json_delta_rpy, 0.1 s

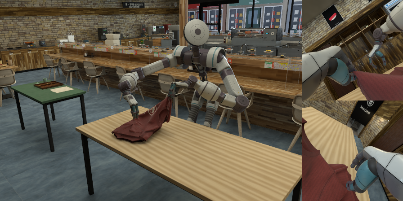R 913 -115 191, 3 8 -100, 49 87 8, 50, tips 21 23 153, 30 93 155, 6 94 155. L 665 68 317, 69 -13 -71, -70 13 -70, 0, tips 20 -46 153, 30 -64 155, 8 -55 151. Base. Camera 2315 1164 909, -75 -59 -30, -61 79 -4

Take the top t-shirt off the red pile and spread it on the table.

{"right": {"position": {"x": 3.5, "y": 5.6, "z": -2.2}, "rotation": {"roll": 0.0, "pitch": 0.0, "yaw": 0.4}}, "left": {"position": {"x": -4.4, "y": 1.3, "z": 0.8}, "rotation": {"roll": -0.3, "pitch": -0.1, "yaw": 0.4}}}
